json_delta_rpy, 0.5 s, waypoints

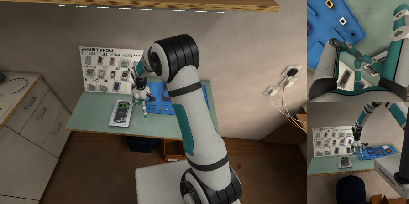R 599 144 50, 1 -1 -100, 26 97 0, 23, tips 0 -19 133, 106 -35 135, 12 15 132, -12 15 133, -106 -34 135. Base. Camera 17 175 817, 60 -11 -80, -17 -99 0

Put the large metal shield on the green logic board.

{"arm": {"position": {"x": 20.6, "y": 114.0, "z": -9.8}, "rotation": {"roll": 0.3, "pitch": -0.1, "yaw": 0.0}, "grip": 0.13, "thumb": {"thumb_x": 0.0, "thumb_y": 1.1, "thumb_z": -0.7}, "index": {"index_x": -0.3, "index_y": 0.0, "index_z": 0.2}, "middle": {"middle_x": -0.9, "middle_y": -0.8, "middle_z": -0.8}, "ring": {"ring_x": 0.7, "ring_y": -1.5, "ring_z": -1.0}, "little": {"little_x": 0.3, "little_y": 0.1, "little_z": 0.2}}, "base": {"forward": 0.2, "left": -0.1, "turn_left": 0.0}}
